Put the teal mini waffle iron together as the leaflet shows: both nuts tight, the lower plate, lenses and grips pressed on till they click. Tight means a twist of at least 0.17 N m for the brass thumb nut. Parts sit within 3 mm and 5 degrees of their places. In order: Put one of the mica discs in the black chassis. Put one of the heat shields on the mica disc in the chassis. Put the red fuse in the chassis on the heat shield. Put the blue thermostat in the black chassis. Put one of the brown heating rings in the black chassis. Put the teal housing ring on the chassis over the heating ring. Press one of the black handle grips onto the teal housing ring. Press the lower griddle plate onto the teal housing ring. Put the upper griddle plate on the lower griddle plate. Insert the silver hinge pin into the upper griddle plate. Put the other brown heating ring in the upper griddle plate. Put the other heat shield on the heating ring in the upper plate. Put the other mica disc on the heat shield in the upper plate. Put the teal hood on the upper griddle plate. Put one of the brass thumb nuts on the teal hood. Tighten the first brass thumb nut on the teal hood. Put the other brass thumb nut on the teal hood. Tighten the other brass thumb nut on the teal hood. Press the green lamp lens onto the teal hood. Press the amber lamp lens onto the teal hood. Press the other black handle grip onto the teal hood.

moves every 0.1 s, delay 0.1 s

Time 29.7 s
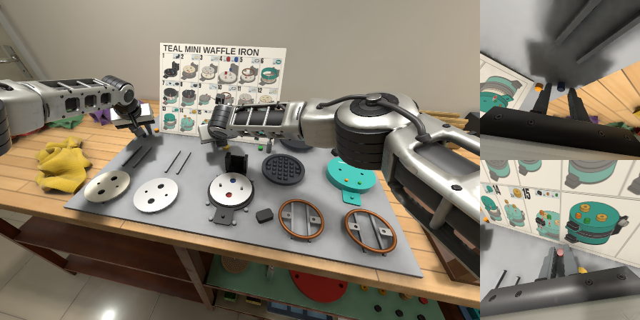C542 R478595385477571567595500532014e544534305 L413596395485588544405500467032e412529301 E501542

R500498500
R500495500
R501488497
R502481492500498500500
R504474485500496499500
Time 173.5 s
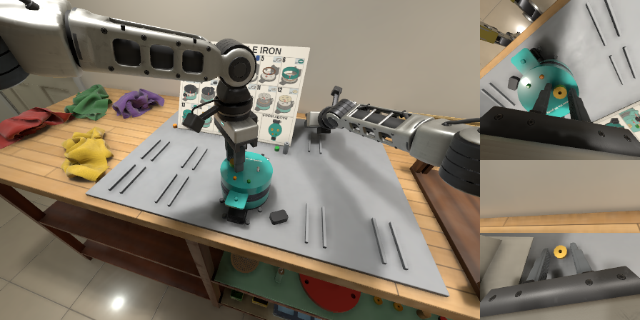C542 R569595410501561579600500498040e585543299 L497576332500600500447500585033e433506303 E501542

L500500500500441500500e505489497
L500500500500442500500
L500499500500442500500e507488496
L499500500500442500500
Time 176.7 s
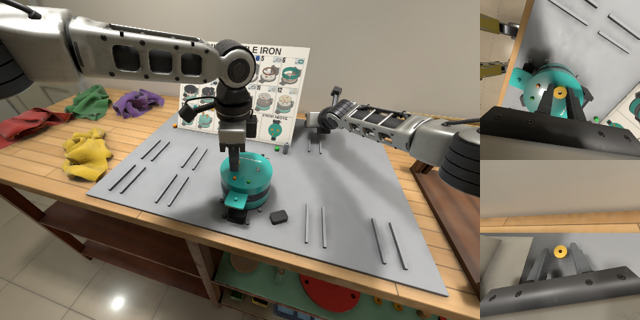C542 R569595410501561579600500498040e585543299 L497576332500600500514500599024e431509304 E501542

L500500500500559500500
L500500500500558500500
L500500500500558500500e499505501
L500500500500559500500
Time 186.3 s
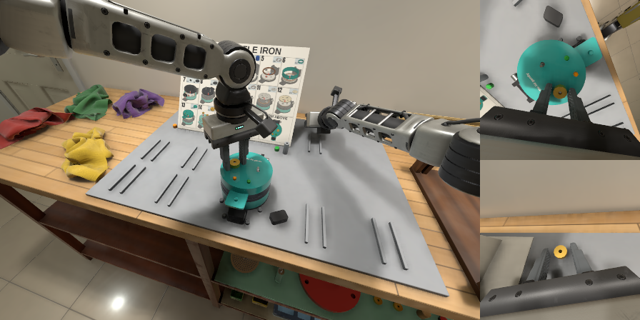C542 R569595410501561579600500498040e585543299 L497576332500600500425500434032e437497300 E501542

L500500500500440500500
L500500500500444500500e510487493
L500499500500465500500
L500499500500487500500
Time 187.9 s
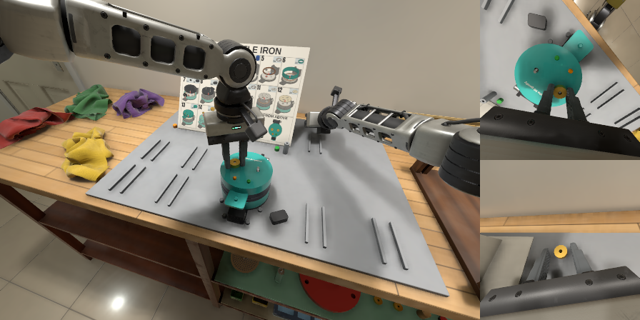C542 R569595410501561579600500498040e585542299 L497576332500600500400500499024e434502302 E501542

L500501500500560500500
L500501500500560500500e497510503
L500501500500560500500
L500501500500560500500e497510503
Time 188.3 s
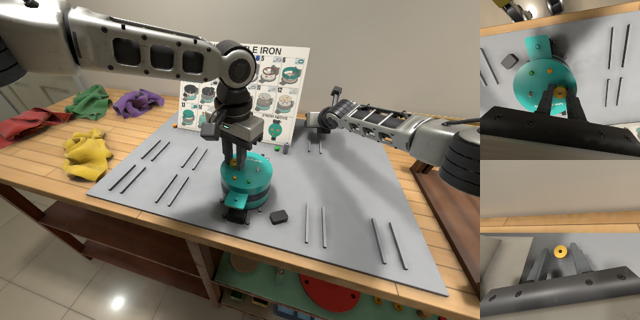C542 R569595410501561579600500498040e585543299 L497576332500600500428500569024e433506303 E501542

L500501500500560500500
L500501500500560500500e498507502
L501501500500560500500
L501501500500560500500
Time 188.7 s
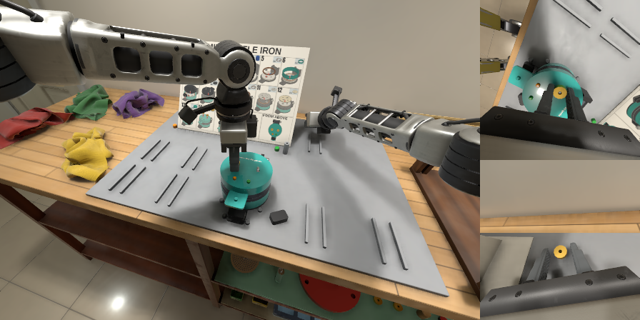C542 R569595410501561579600500498040e585543299 L497576332500600500519500598024e431511304 E501542

L500501500499560500500e500507502
L500501500500560500500
L500501500500560500500
L500501500500560500500e499506501
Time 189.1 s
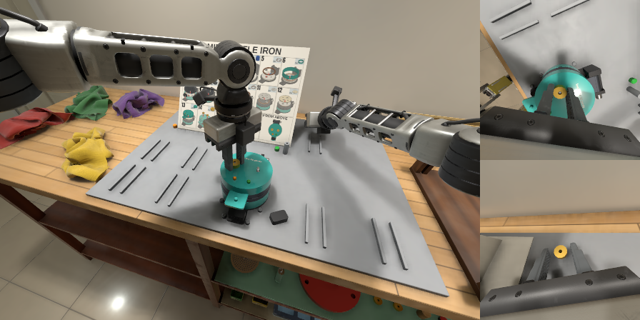C542 R569595410501561579600500498040e585543299 L497576332500600500583500556024e430513305 E501542

L500501500500560500500
L500501500500560500500
L500501500500560500500e499505501
L500501500500556500500
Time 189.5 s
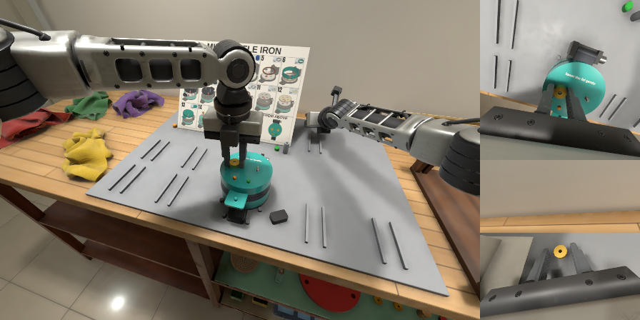C542 R569595410501561579600500498040e585542299 L497576332500600500592500461024e430517305 E501542

L500501500500535500500
L500501500500513500500
hold
hold
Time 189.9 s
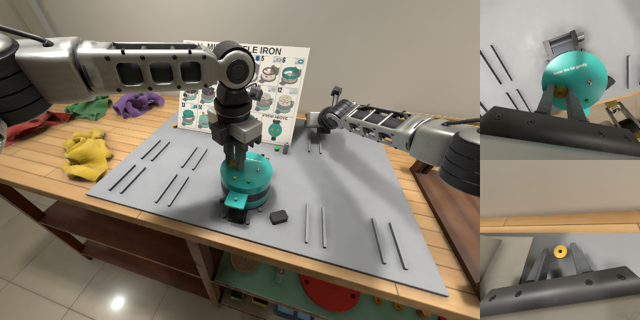C542 R569595410501561579600500498040e585543299 L497576332500600500568500426024e430518306 E501542

L500501500500488500510
L500501500500474500508
L500500500500459500500e501494499
L500499500500448500500
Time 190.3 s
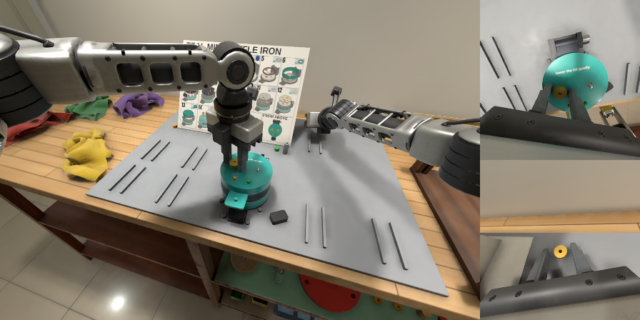C542 R569595410501562579600500498040e585543299 L497577332500600500584500445032e430517305 E501542

L501499500500443500500e502493499
L500500500500442500500
L500500500500442500500e502493499
L500500500500443500500
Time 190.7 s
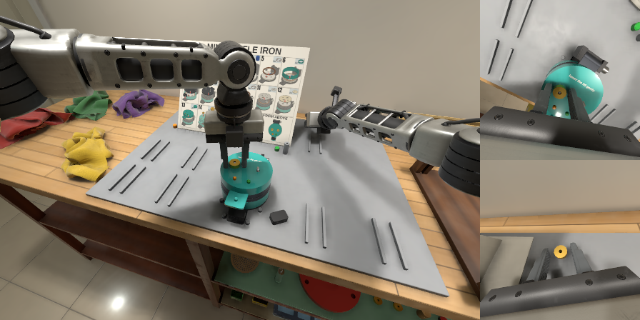C542 R569595410501561579600500498040e585543299 L497576332500600500597500526032e430514305 E501542

L500500500500443500500e501492498
L500500500500442499500
L500500499500442500500e501492498
L500500500500443500500
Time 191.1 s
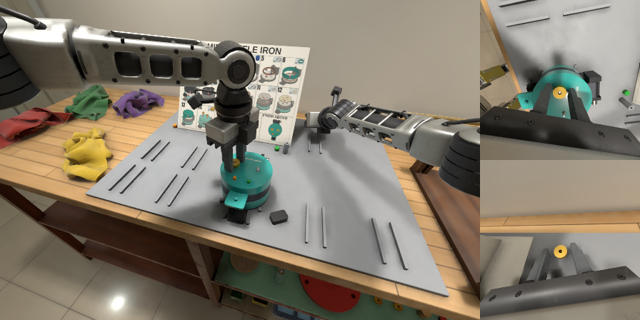C542 R569595410501561579600500498040e585543299 L497576332500600500544500590032e431511304 E501542

L500500500500443500500e503491498
L500500500500446500500
L500500500500466500500
L500500500
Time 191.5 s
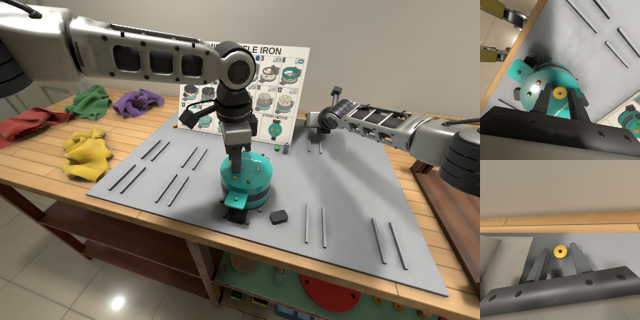C542 R569595410501561579600500498040e585543299 L497576332500600501467499594032e432508304 E501542

L500500500500498500500
L500500500
hold
L500500500500502500488
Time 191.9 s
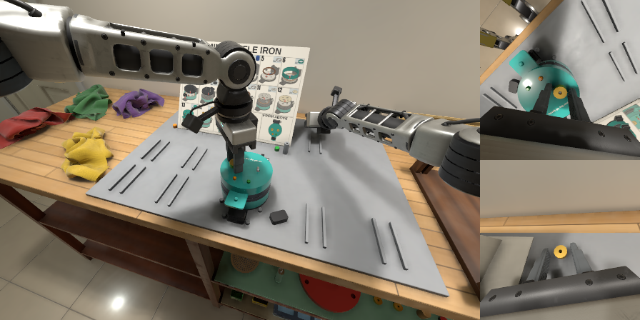C542 R569595410501561579600500498040e585543299 L497576332500600501462499593032e432508304 E501542

L500500500500511500500
L500500500500523500500e499501500
L500500500499536500500
L500500500499547500500
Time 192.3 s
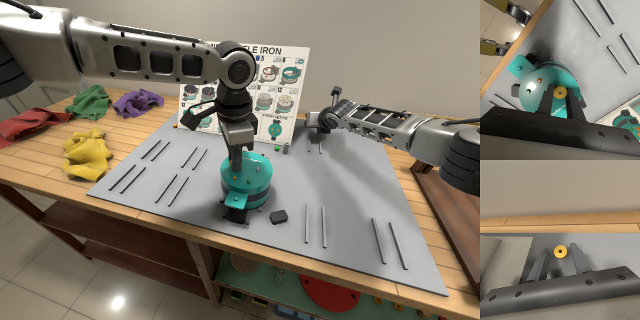C542 R569595410501561579600500498040e585543299 L497576332500600501485499599023e432509304 E501542

L500500500500552499500e498507502
L500500500500553499500
L500500500500553500500
L500500500500553500500e499506501
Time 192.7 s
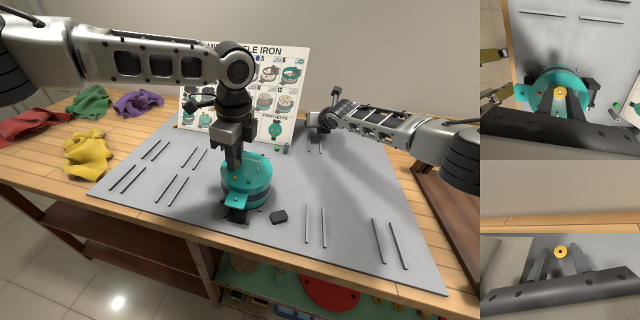C542 R569595410501561579600500498040e585543299 L497576332500600500558500582023e431513305 E501542

L500500500500552500500
L500500500500552500500
L500500500500553500500e499505501
L500500500500553500500
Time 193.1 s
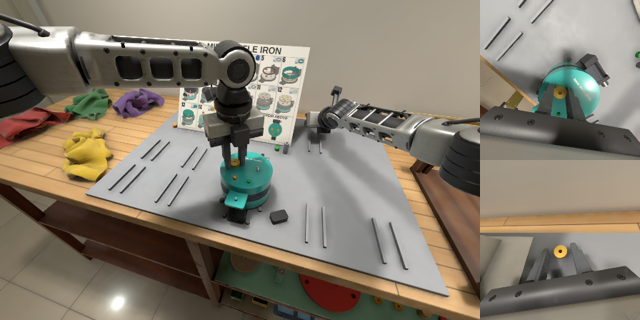C542 R569595410501561579600500498040e585542299 L497576332500600500598500517023e430515305 E501542

L500500500500553500500e498503500
L500500500500553500500
L500500500500553500500
L500500500500549500500e500504501
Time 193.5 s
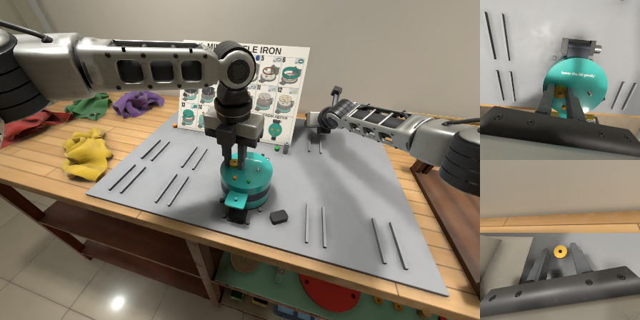C542 R569595410501561579600500498040e585543299 L497576332500600500587500451023e430517305 E501542

L501500500500531500500
hold
L501500500500502500500
hold
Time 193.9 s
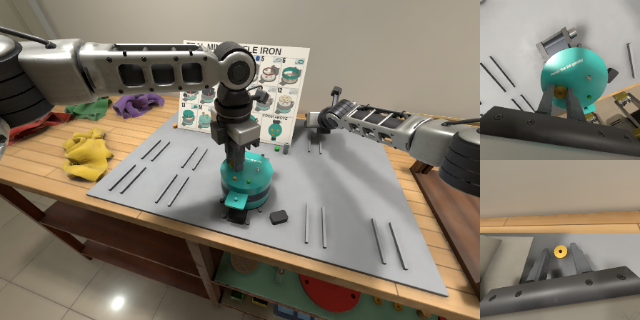C542 R569595410501561579600500498040e585543299 L497577332499600500555500417023e430518306 E501542

hold
L500500500500489499509
L500500500500476500500
L500500500500463500500e501494499
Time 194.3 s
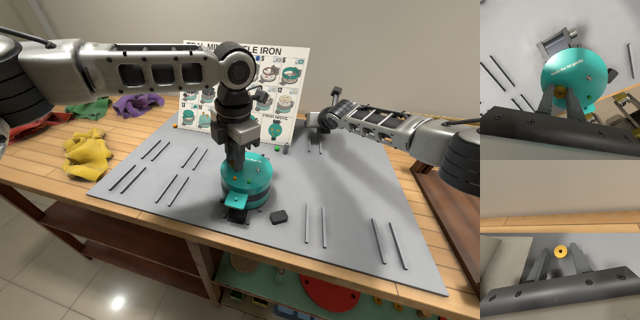C542 R569595410501561579600500498040e585543299 L497577332500600500560500420031e430518306 E501542

L501500500500453500500
L500500500500448500500
L500500500500447500500e501495499
L500500500500447500500
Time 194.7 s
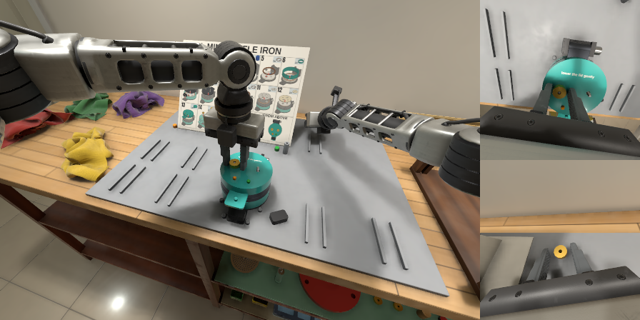C542 R569595410501561579600500498040e585543299 L497576332500600500598500482032e430516305 E501542

L500500500500447500500
L500500500500447500500e501493499
L499500500500447500500
L500500500500447500500e501491498
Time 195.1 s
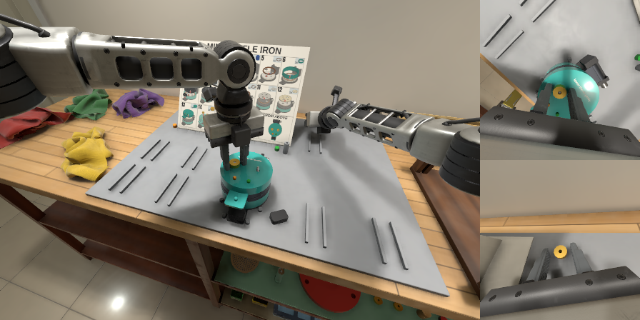C542 R569595410501561579600500498040e585543299 L497577332500600500582500557032e430513305 E501542

L500500500500447500500
L500500500500448501500
L500500500500448500500e504493499
L500500500500447500500
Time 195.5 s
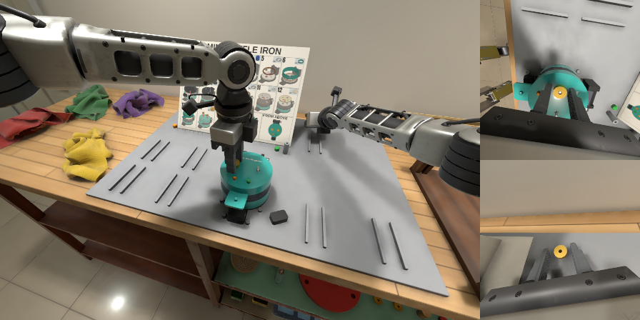C542 R569595410501561579600500498040e585543299 L497577332500600500519500598032e431510304 E501542

L500499500500451500500
L500500500500469500500
L500500500500488500500
hold
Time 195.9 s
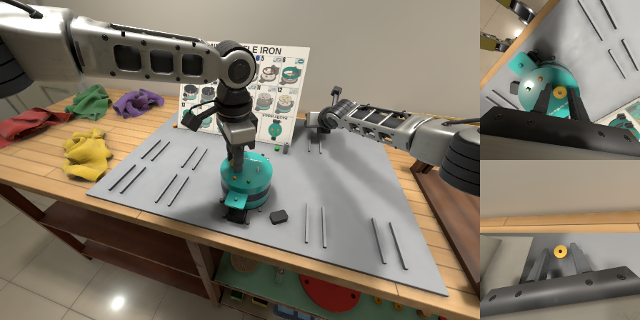C542 R569595410501561579600500498040e585543299 L497576332500600500464500593032e432509304 E501542

hold
L500500500500513500486e501499500
L500500500500527500500
L500500500500542500500
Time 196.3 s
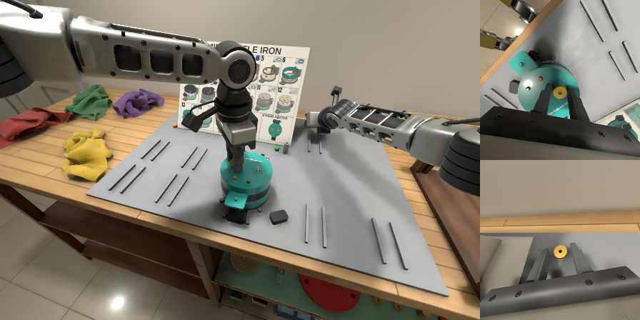C542 R569595410501561579600500498040e585543299 L497576332500600500474500597024e432509304 E501542

L500500500500550500500e498508502
L500500500500542500500
L500500500500528500500
L500500500500521500500
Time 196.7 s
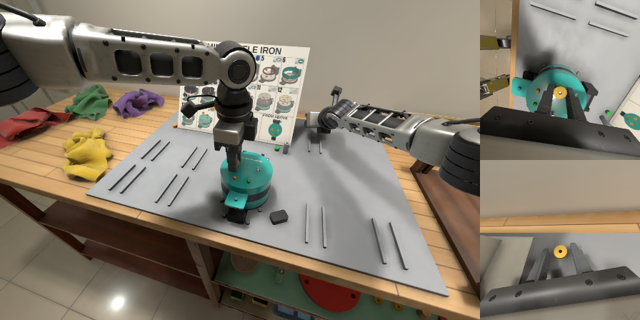C542 R569595410501561579600500498040e585543299 L497576332500600500534500594024e431512305 E501542

L500500500500520500500e500500500
L500500500500520500500
L500500500500520500500
L500500500500493500500
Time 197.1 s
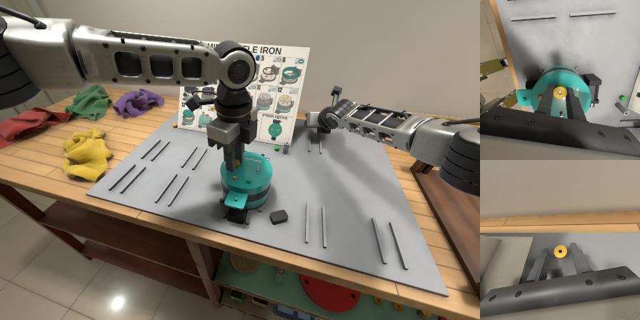C542 R569595410501561579600500498040e585543299 L497576332500600500560500580024e431513305 E501542

hold
hold
hold
hold
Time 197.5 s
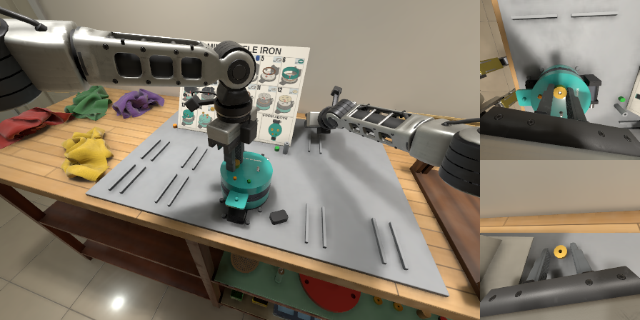C542 R569595410501561579600500498040e585543299 L497576332500600500552500585024e431513305 E501542

L500500500500512500500
L500500500500525500500
L500500500500536500500e499501500
L501500500500540500500
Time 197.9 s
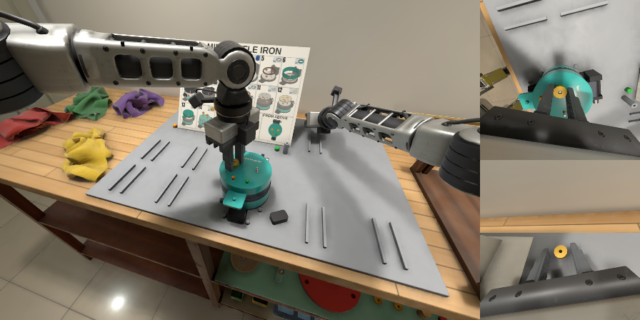C542 R569595410501561579600500498040e585543299 L497576332500600500576500565025e430513305 E501542

L501500500500537500500
L501500501500531500500
L501500502500523500500
L501500502500517499500
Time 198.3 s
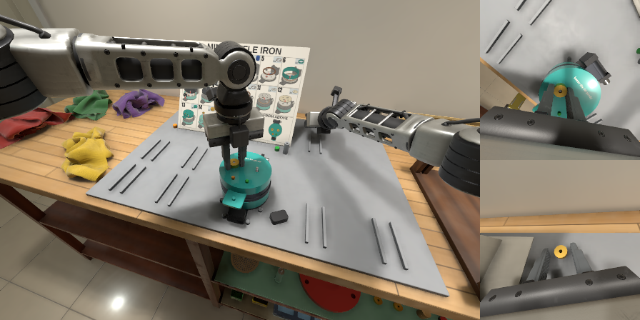C542 R569595410501561579600500498040e585543299 L496576332499600500597501525023e430515305 E501542

L502500501501513499500
L501500501501508500500
L501500500500505500500
hold
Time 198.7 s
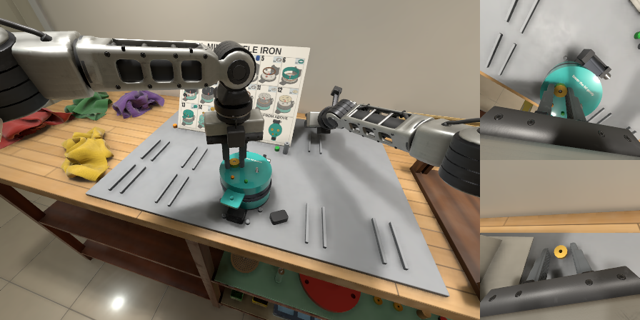C542 R569595410501561579600500498040e585543299 L497576332499600500599501513023e430516305 E501542

hold
R500500500500500500480 L501500500500501499510
L501500500500501499509
L500500500500500500500
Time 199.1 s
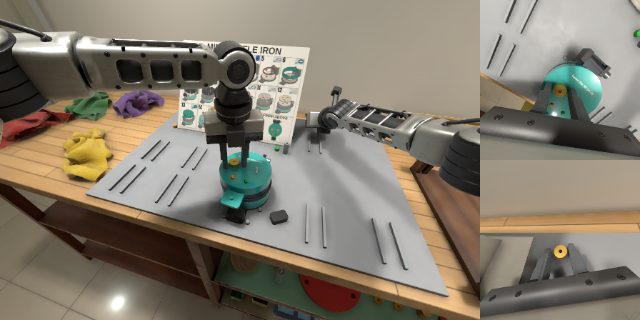C542 R569595410501561579600500498024e585543299 L497576332500600500599500512032e430516305 E501542

L500500500
hold
R500496500 L500496500e501494499
R499492498 L500492500
R497487492500499500500 L499486500
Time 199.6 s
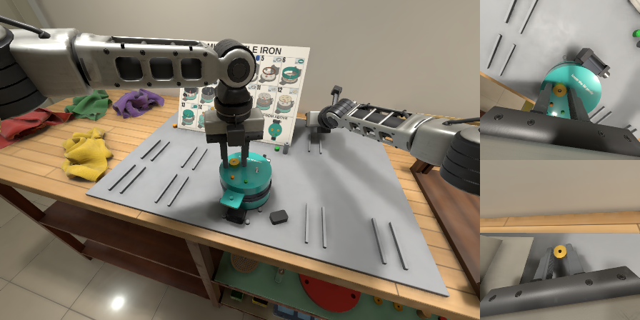C542 R569593409501561579600500498024e586542298 L497575332500600500599500512032e430514305 E501542

R492485485499497500500 L496482500
R487483475497495499500 L487479500
R481484464497493499500 L478479499
R476486456497491499500 L466483499
